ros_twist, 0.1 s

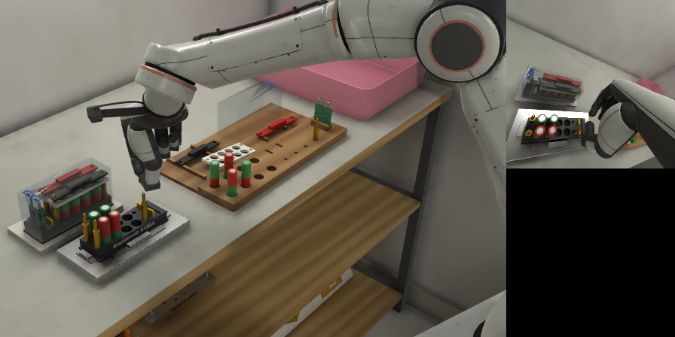R 649 346 887, -4 0 -100, 98 -21 -4, 3, tips 24 49 154, 26 85 156, 8 62 105, -14 57 94, -30 55 84. Camera -343 787 1604, 70 -47 -54, -54 -84 4

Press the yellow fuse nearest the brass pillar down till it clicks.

twist: {linear: {x: -0.010, y: -0.005, z: 0.000}, angular: {x: 0.00, y: -0.03, z: 0.71}}
gripper: {position: 0.003}
thumb: {thumb_x: 0.000, thumb_y: 0.000, thumb_z: 0.000}
index: {index_x: -0.011, index_y: 0.001, index_z: 0.002}
middle: {middle_x: 0.000, middle_y: 0.000, middle_z: 0.000}
ring: {ring_x: 0.000, ring_y: 0.000, ring_z: 0.000}
little: {little_x: 0.000, little_y: 0.000, little_z: 0.000}
